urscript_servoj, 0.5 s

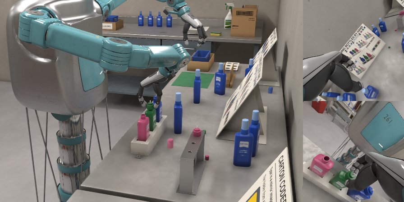R joints 80 10 -93 72 115 -95 -113, 371 -35 148, -1 2 -100, -100 8 1, 31, tips 15 24 124, 22 70 125, 4 71 125. L joints -18 109 17 112 95 -43 17, 455 382 308, 0 0 -100, -97 26 0, 48, tips 15 -15 124, 21 -78 125, 4 -78 125. Torso joints 438. Base. Camera 761 -1314 649, -27 90 -34, 96 29 -1
servoj([1.3977, 0.1773, -1.6297, 1.2653, 2.0037, -1.6611, -1.9789]) # right
rq_move(172) # right
set_thumb([0.015, 0.024, 0.124]) # right
set_index([0.022, 0.070, 0.125]) # right
set_middle([0.004, 0.071, 0.125]) # right
servoj([-0.3115, 1.9039, 0.2950, 1.9568, 1.6510, -0.7547, 0.3026]) # left
rq_move(127) # left
set_thumb([0.015, -0.015, 0.124]) # left
set_index([0.021, -0.078, 0.125]) # left
set_middle([0.004, -0.078, 0.125]) # left
set_torso([0.438])
set_base([0.000, 0.000, 0.0000])

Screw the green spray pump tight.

servoj([1.4007, 0.1734, -1.6339, 1.2666, 1.9948, -1.6644, -1.9807]) # right
rq_move(194) # right
set_thumb([0.015, 0.029, 0.124]) # right
set_index([0.021, 0.066, 0.125]) # right
set_middle([0.004, 0.067, 0.125]) # right
